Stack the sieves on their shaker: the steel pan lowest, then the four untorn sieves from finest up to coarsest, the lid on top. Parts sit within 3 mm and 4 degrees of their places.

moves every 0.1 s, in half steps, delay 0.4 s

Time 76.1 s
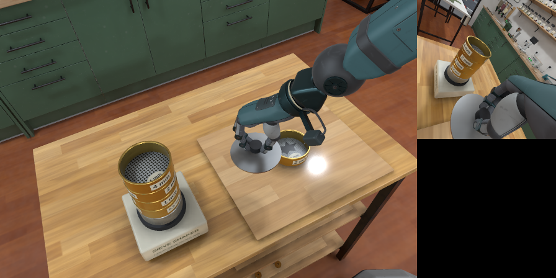C550 R514624349500600500408500538018t515530624i521563625m504563625e598508318

R398466481502490501500
R395478481501492503500
R401492483501494503500
R410502484499494502500
R427508488501494503500
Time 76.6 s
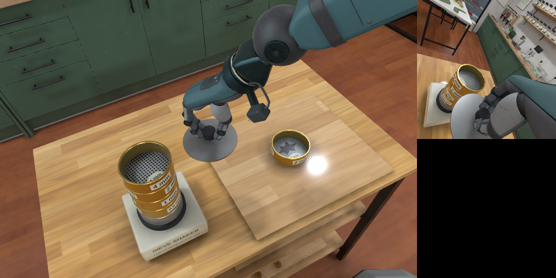C550 R490609345501600500405501532018t515530624i521563625m504563625e592513316

R443510489501496503500
R459508493
R474506495
R489504498
hold
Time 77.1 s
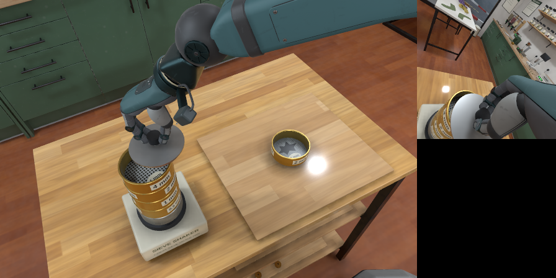C550 R466607341501600500403501525018t515530624i521563625m504563625e577530316

R500498500
hold
hold
R500510500
R499520502
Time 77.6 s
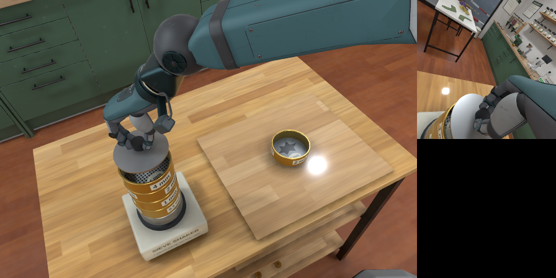C550 R460609340500600500403500525018t515530624i521563625m504563625e573537316

R499528502
R499530502
R500528500
R501522498
R501516498
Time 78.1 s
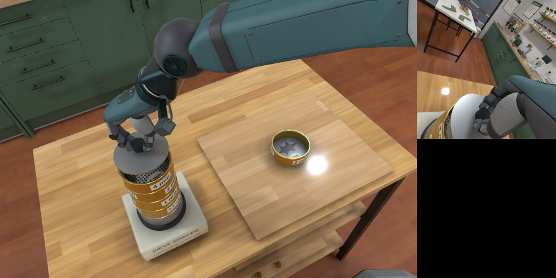C550 R460611340500600500403500525018t515530624i521563625m504563625e572538316

R500510500500498500500t502517494m500493497
hold
R500500500
R500498500500500500500
hold
